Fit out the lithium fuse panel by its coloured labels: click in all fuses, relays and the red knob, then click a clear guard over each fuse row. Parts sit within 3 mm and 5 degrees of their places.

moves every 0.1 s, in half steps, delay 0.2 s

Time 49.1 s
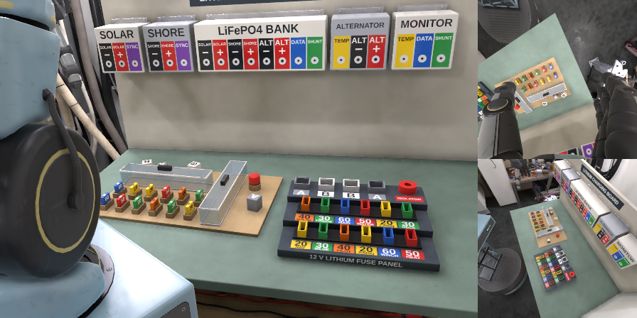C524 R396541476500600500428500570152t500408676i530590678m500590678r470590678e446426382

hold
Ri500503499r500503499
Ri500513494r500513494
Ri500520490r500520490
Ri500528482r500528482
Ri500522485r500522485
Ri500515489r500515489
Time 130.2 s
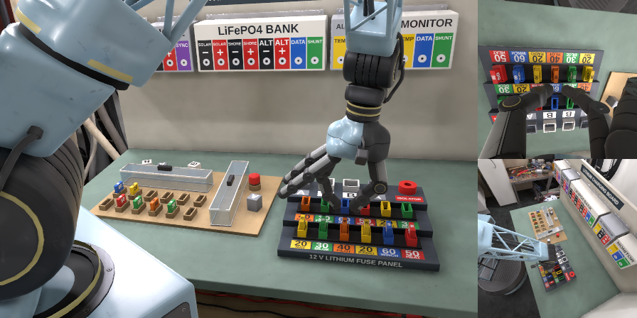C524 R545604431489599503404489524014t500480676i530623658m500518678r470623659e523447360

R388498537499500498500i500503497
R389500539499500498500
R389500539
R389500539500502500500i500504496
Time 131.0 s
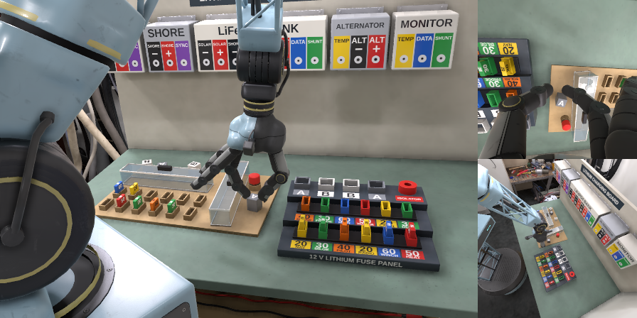C524 R499604446492600502404491526015t500480676i530622660m500519678r470624657e502440379

R388500537
R388500537499500498500
R389500539499500498500
R389502539
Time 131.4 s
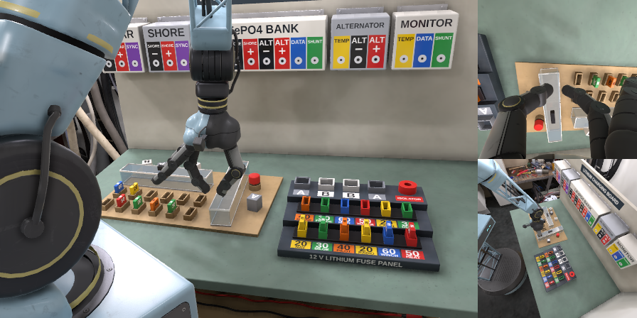C524 R477603454492600502404492527015t500480676i530622659m500519678r470624657e490439389

R389506539502502499500
R401514535
R418524527
R448530517500502500500
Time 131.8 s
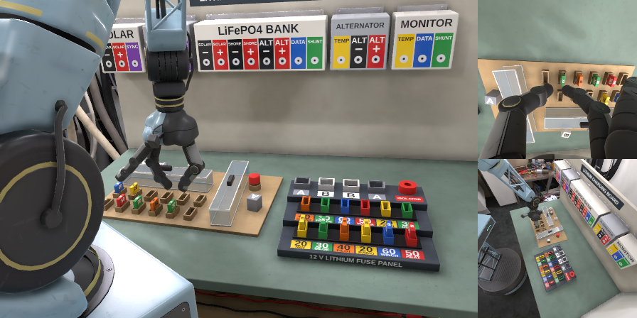C524 R454604462494600502404494528015t500480676i530622659m500519678r470624657e477440398

R473530508
R490520503500500500500
R497510500
R500502500
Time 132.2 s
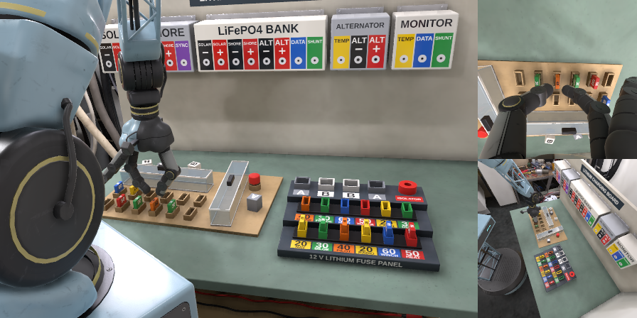C524 R442610467494600501405494529016t500480676i530622659m500519678r470624657e469445408

hold
hold
R500510500
R500520500
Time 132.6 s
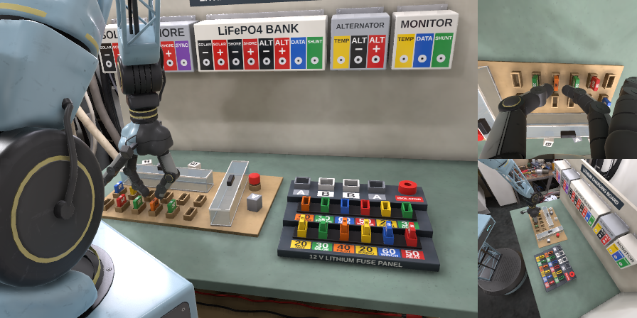C524 R441611467494600502404494529016t500480676i530622659m500519678r470624657e469445408

R500524500
R502520499
R500516497
R500512500
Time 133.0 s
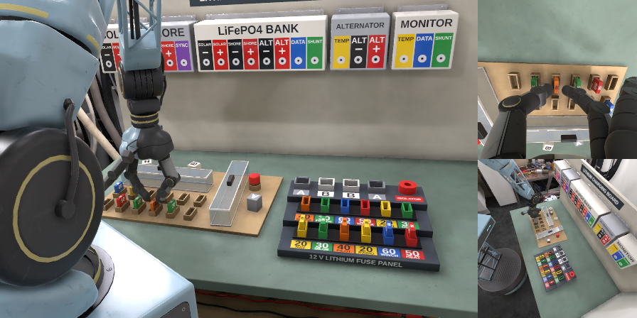C524 R441614467494600501404494529016t500480676i530622659m500519678r470624657e469447411

R500506500
hold
hold
Rt500502500i500503497m500499500
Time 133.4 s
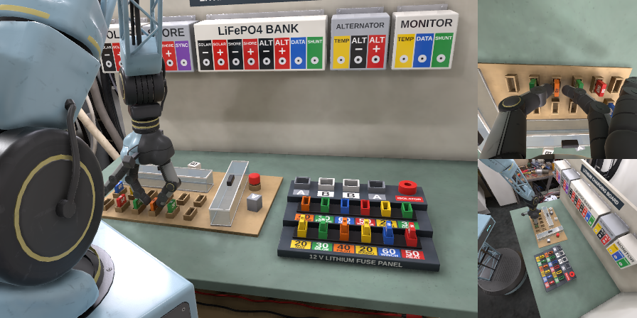C524 R441617467494600502404494529016t500480676i530622659m500519678r470624657e469448412

Rt500505500m500496500
hold
Rt500505500m500496500
Rt500505500m500496500
Rt500505500m500496500
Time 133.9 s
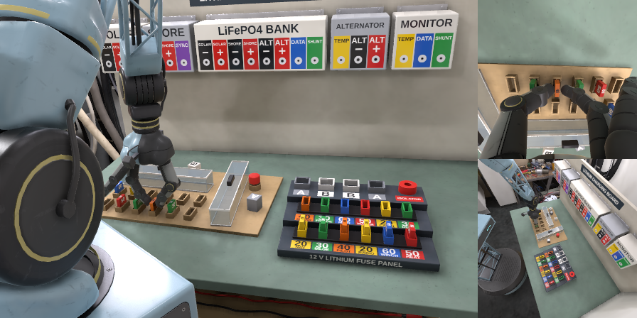C524 R441617467494600502404494529010t500483676i530621660m500516678r470624657e469448412

Rt500506497i500503497m500489496r500499501
Rt500520490i500499500m500468483r500496504
Rt500531480i500496503m500452466r500493506
Rt500534478i500494505m500449462r500492506
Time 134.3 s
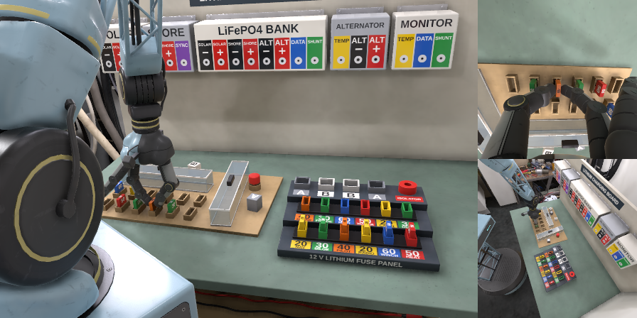C524 R441616467494600502404494529005t500486676i530621660m500515679r470624657e469448412

Rt500535478i500495504m500449462r500492506
Rt500534479i500496503r500492506
Ri500496502r500492505
Ri500497502r500492505
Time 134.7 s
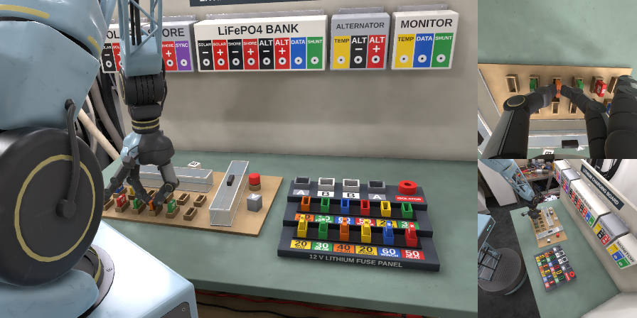C524 R441617467494600502404494529001t500488674i530613667m500513677r470616664e469448412

R500498500i500498501r500492505
R500488500i500495503r500492505
R500476500i500495503r500492505
R504458499i500495503r500491504
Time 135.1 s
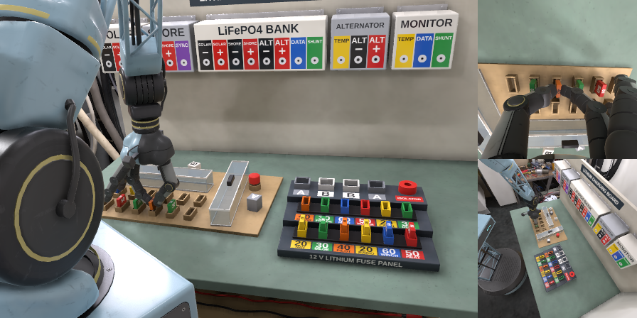C524 R441617467494600502404494529001t500488674i530609669m500513677r470607670e469448412

R512444499
R537434492i500497501r500495502
R563436487
R591452484500498503500i500497501
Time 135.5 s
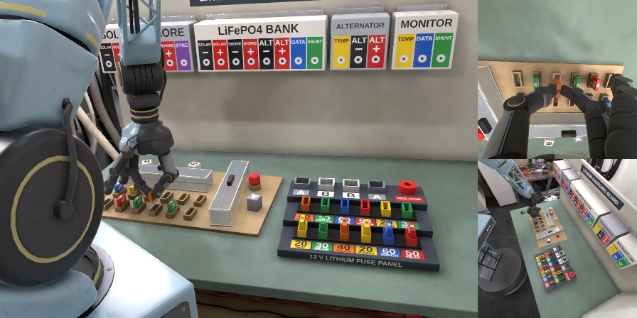C524 R443607466494600502404494529001t500488674i530603673m500513677r470596675e471442403

R604470482501498504500i500496502
R613486480501498504500i500495502
R613492480
R613496480500498503500i500496501e555502466
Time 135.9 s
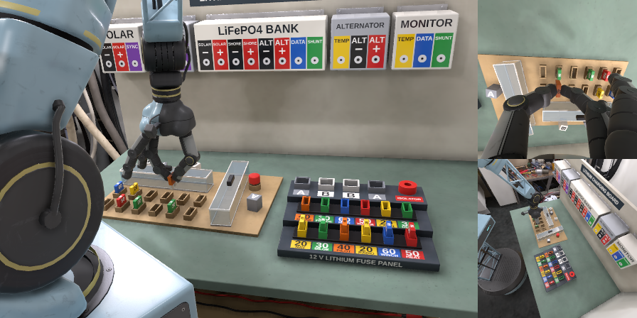C524 R461598463493600502404492528001t500488674i530599674m500513677r470595676e483438391

R613500480e553504467
R612500478501498502500
R612502478501496502500
R612500478
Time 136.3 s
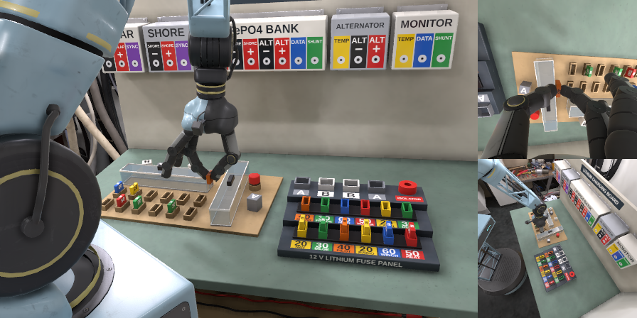C524 R481598459491600502404490527001t500488674i530595676m500513677r470595676e492438386

R613500480501498502500
R613500480501498502500
R610502480
R594502482498498501500
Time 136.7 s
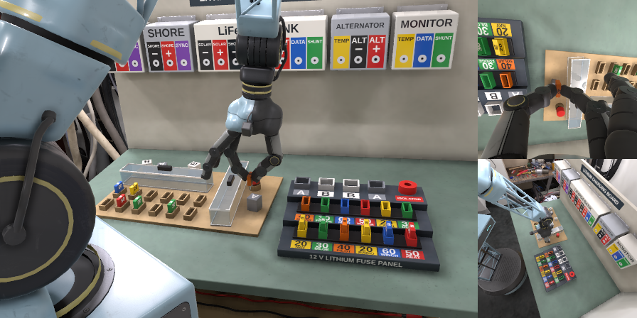C524 R507598454489599503404488524001t500488674i530594676m500513677r470595676e507442376

R576500485
R553504490
R534506495500500500500
R513506498
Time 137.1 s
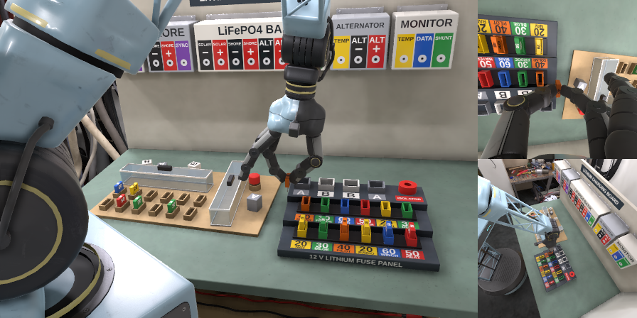C524 R523598451488599502404487523001t500488674i530594676m500513677r470595676e514445373

hold
hold
R498498501502500499500
hold
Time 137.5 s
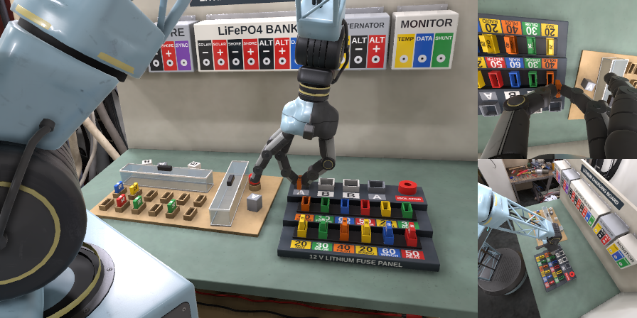C524 R528599450487599502404487523001t500488674i530594676m500513677r470595676e516446372

hold
R512506499
R520512497
R520518497
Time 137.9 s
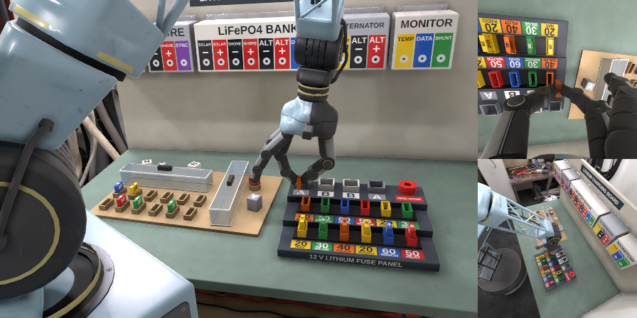C524 R528599450488599503403487523001t500488674i530594676m500513677r470595676e516446372

R510518497499498498500
R504518499
R502520499
R500522500
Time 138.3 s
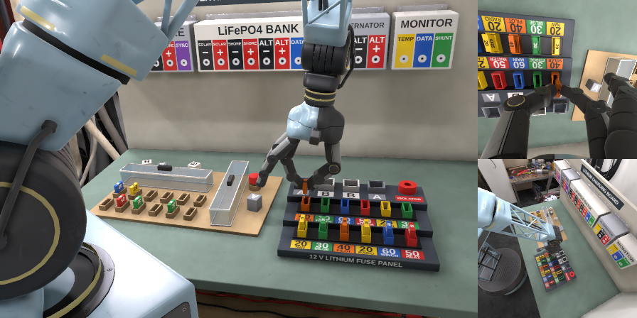C524 R531602450488599503403488523001t500488674i530594676m500513677r470595676e518448373

R499522498
R500520500
R500524500t500533480m500448461
R500530500
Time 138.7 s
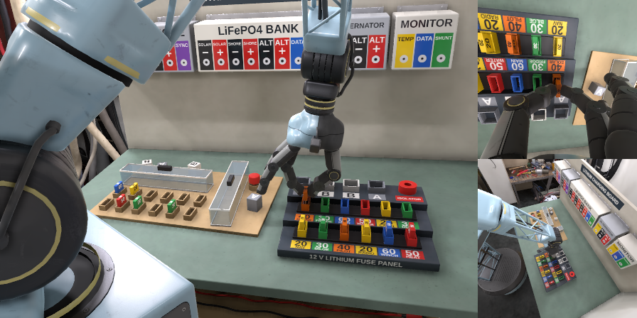C524 R531606449488599502403488522001t500488674i530594676m500513677r470595676e520451375

R500534500
R500528500t500533480m500449464
hold
R498516501
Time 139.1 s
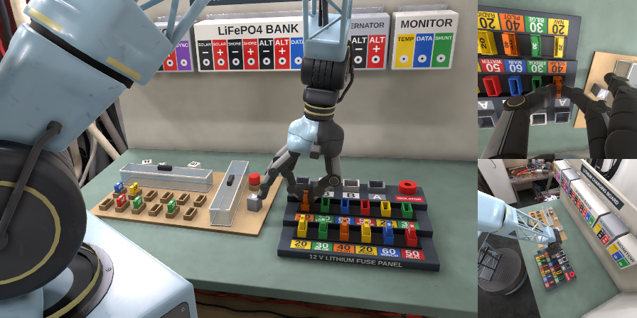C524 R531609449489599503403488522001t500489674i530594676m500513677r470595676e521452376

R498504501
R498500501
R498498501
hold
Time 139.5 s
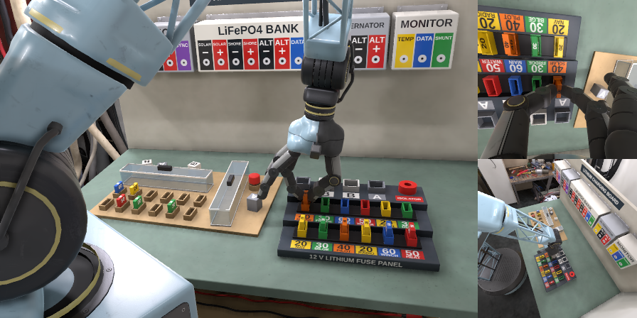C524 R531608449488599503403488522001t500489674i530594676m500513677r470595676e521452376

hold
Rt500518491m500471485
Rt500501500m500499500
Rt500499500m500500501
Rm500501500
R500500500t500500499
Rt500499499i500502499m500500499r500502499
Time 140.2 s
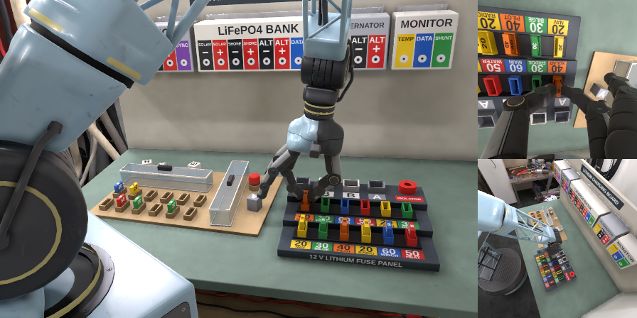C524 R531608449489599502403488522007t500486675i530594676m500516678r470595676e521452376

R500500500t500497499m500502499
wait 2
Rt500497501i500510495r500510495
Rt500497501i500515492m500500501r500519490
Rt500497502i500521487m500501501r500520488
R500494500t500497501i500515490r500516489
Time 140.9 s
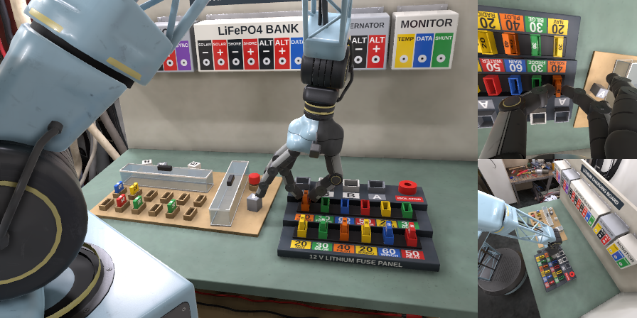C524 R531608450489599502403488522012t500482674i530603672m500518677r470605671e521452376

R500480500i500511492r500507494
R490468503i500507495r500505496
R471460505i500505496r500505496
R442464509500502500500i500505497r500505496
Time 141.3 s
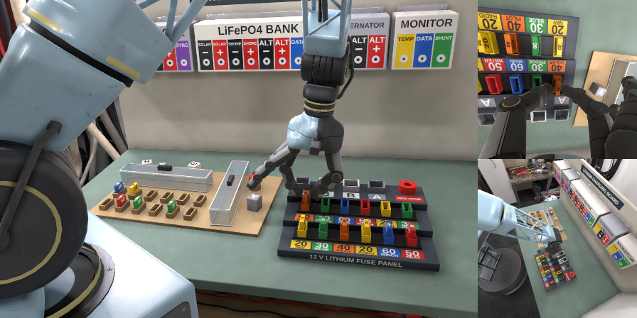C524 R531605450489599502403488522015t500480676i530619661m500518678r470617664e519450374

R414478515r500505496
R394490520499502498500i500502498r500505496
R387498520499502498500
R386498518499502498500
